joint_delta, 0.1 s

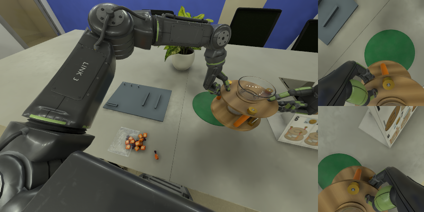R joints 103 61 -92 82 -66 91 -64, 507 -292 203, 4 85 -53, -3 -53 -85, 5, tips 15 38 124, 23 59 126, 5 57 125, -10 43 56, -22 42 51. L joints 113 5 -111 70 132 -65 141, 514 -124 201, -5 -85 -52, -2 -52 85, 6, tips 16 -36 124, 25 -57 126, 7 -57 125, -10 -43 56, -22 -42 51. Torso joints 297. Base. Head 20 50. Camera 97 24 511, 60 22 -77, 34 -94 0

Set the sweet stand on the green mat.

R503498500500497504503495t503516494i499489496m500486492r500500500l501499500 L503499500499500495499494t501484494i497511496m499513493r500500500l501501501 B501500507
